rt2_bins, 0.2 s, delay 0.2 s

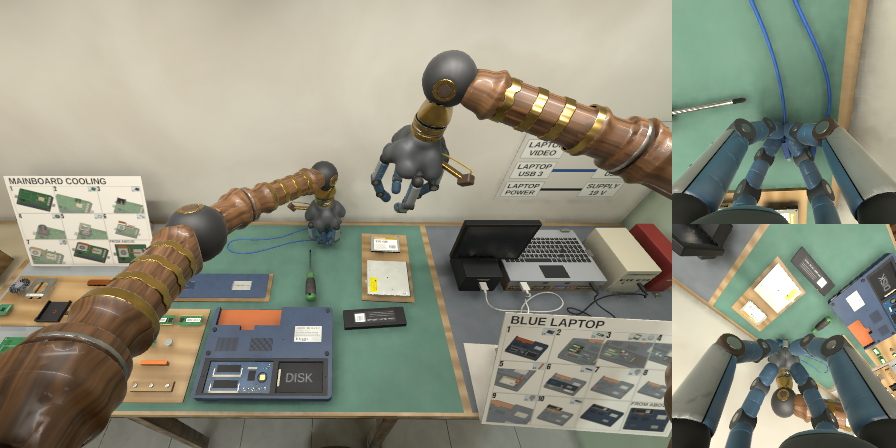R 653 -143 378, 12 12 -99, -1 99 12, 31, tips 0 -25 179, 25 0 179, 0 25 179, -25 0 179. L 831 35 17, 1 0 -100, 77 63 1, 5, tips 0 12 177, 11 0 177, 3 -13 178, -13 3 178. Base. Camera 119 -2 863, 68 0 -74, 0 -100 0

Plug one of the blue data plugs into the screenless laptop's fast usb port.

0 128 128 128 128 128 128 215 128 128 128 128 128 128 128 128 128 128 128 128 128 130 128 128 128 128 255 128 128 128 128 128 128 128 128 128 128 128 128 128 128 128
